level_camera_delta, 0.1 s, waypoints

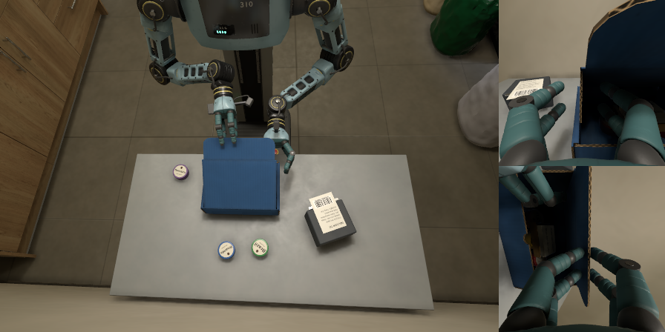R -121 773 392, 10 27 -96, -1 -96 -28, 4, tips 19 -4 131, 19 16 131, -19 14 131, -19 -8 131. L 23 847 327, -4 3 -100, -100 2 4, 49, tips 19 33 131, 19 -32 131, -19 -33 131, -19 33 131. Base. Camera 966, -7 93 37, 100 7 0

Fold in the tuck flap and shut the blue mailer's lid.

R500500500499499500496t500505498i500491497m500491497r500507497 L500500501501500500501t500500500i500499500m500499500r500500500 B500500500
